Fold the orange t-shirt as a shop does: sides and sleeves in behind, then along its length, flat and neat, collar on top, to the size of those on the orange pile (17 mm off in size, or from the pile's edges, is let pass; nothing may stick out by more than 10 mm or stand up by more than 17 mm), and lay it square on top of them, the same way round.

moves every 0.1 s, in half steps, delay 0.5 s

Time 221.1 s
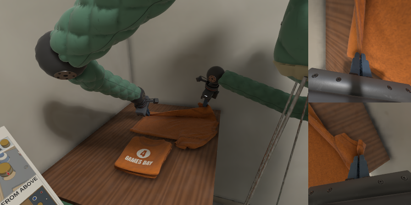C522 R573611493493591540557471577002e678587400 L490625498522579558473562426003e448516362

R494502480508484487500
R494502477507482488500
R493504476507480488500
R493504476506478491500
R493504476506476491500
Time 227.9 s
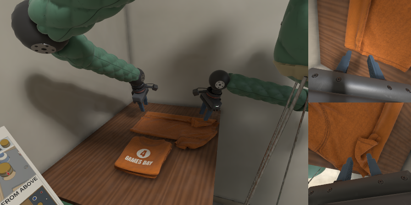C522 R561610457482595526477470593036e693580416 L485607487512593536467538413042e439499361

R503486512487518499500 L492456474487498509500
R502486511487518502503 L492454474485500510505
R503486512487518502500 L492456474484500509500e500464517
R502486513488518501500 L492454474484500509505
R503486512487518499500 L492454474485500510500
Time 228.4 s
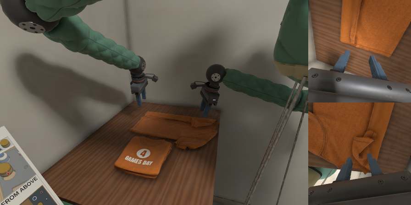C522 R562607460484597518492481598039e687583413 L483597481505597524465525410051e436487362

R502488511488516501500 L493458476487498509500
R501492504493510500500 L497474485
L500488493496500501500
R502496499500500500500 L501496497
hold
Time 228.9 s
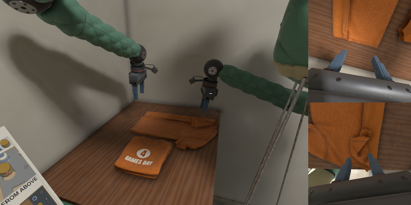C522 R562604464486599507511494599042e681585410 L480584474496599510464508407066e434476364

R502498499
hold
R502498499 L502498499
hold
R502498499 L500498500
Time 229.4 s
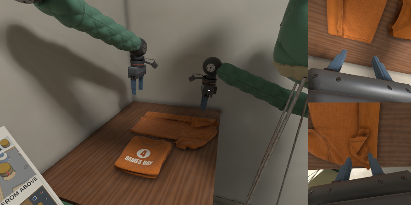C522 R562602466487599502518500598042e677586409 L479579470492600503464500407066e434472364

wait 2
R502498499
R498506497500502500500
R487516492501506497500
R482524488499508496496
R479528487498510494500
R479528487498510494494e460508488
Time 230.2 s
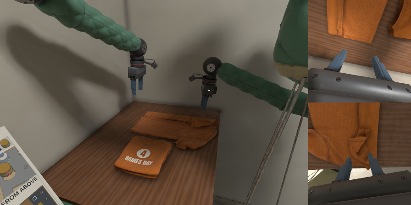C522 R562603466486599502518500598042e677586409 L479579471492600503465500407066e434472364

R479528487499510496500
R479526487499508496497
R479526487499508496500
R481526486499510496500
R482528488498510494500
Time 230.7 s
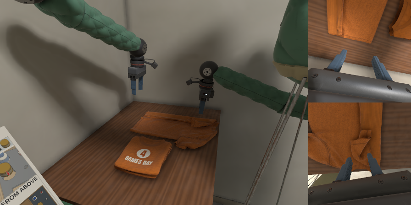C522 R559608464490599502524500597038e673588407 L479579471492600503465500407066e434472364

R485524493
R492520496499502498500
R501518497500502500497
R502516499
R502516499
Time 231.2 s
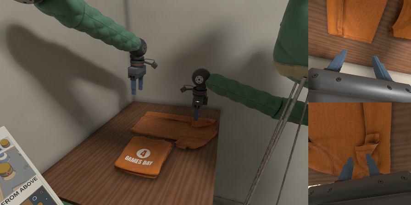C522 R553616461495600502532500595033e666589403 L479579471492600503464500407066e434472364

R502518499
R503516501
R503510501
R502504499
R502502499
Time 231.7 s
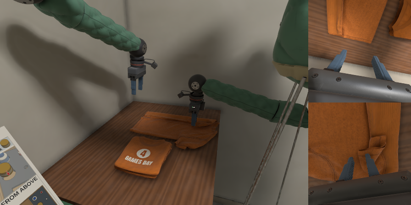C522 R551622460497600501535500593030e663590401 L479579471492600503464500407066e434472364

R502504499
R502504499
R502502499
hold
hold
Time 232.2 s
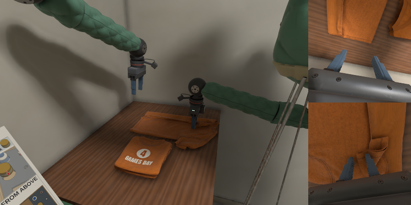C522 R551626460497600501535500594030e664590401 L479579471492600503465500407066e434472364

R502500499503500498500
R502500499506500498495
R503500501
R504500502502500499490
R502500503
